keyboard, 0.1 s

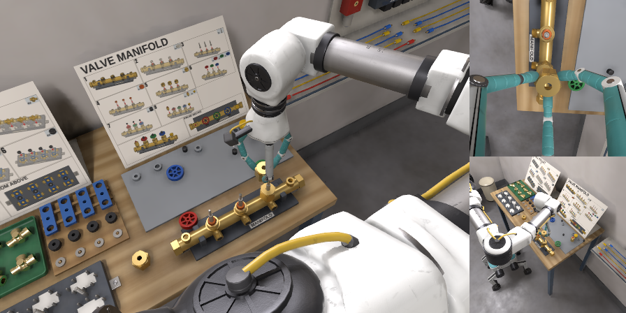R 45 609 402, 0 100 0, -7 0 100, 30, tips 0 -21 198, 19 11 199, -19 11 199. Base. Camera 769, -3 81 59, 100 3 0

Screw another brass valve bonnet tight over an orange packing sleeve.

> a9 r1 s8 q7 x15
